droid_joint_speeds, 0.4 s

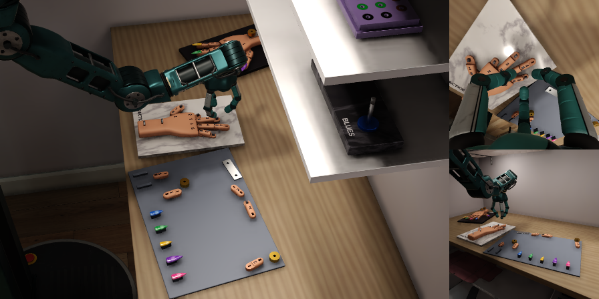R joints -10 40 65 42 -107 92, 558 157 97, 0 0 -100, 34 -94 0, 33, tips 0 -25 153, 21 12 153, -21 12 153. Torso joints 678. Base. Camera 336 -1238 1389, 12 69 -72, 99 -16 0

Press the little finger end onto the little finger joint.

[0.00, 0.00, -0.01, 0.00, 0.00, 0.00, 0.78, 0.000, 0.000, 0.000, 0.000, 0.000, 0.000, 0.000, 0.000, 0.000, 0.089, 0.000, 0.000, 0.000]
